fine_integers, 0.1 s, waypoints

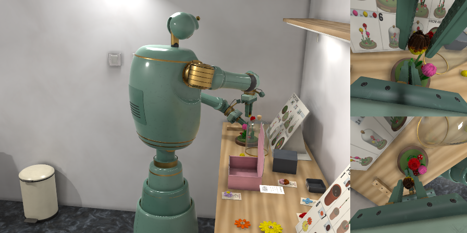R 550 25 167, 0 0 -100, -90 -43 0, 28. L 549 25 91, 46 -71 -53, -84 -55 0, 4. Base. Camera -754 -1519 765, 45 84 -30, 88 -47 0
55046,2530,16676,26576,-16737,21,2830,54927,2476,9131,21175,-11438,11699,437,0,0,0

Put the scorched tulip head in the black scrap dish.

55068,2564,17946,26623,-16609,-55,2241,54957,2459,9192,21087,-11435,11704,3,10,-4,-1
